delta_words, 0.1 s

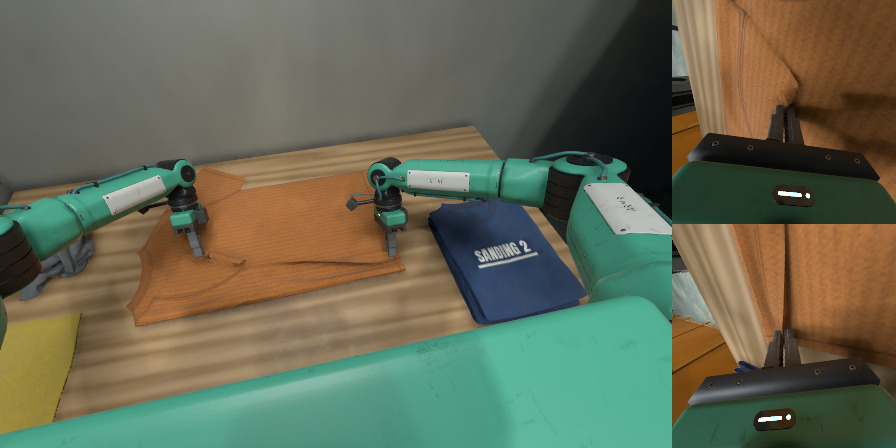R 148 684 395, 13 82 -56, -18 57 80, 4. L -367 687 396, 12 82 -56, -18 57 80, 4. Base. Head -12 54. Camera 1510, 0 82 58, 100 0 0

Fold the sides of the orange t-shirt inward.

R right 0 tipaway 0 close 2 L right 0 tipnear 1 cw 1 open 15 B500500500
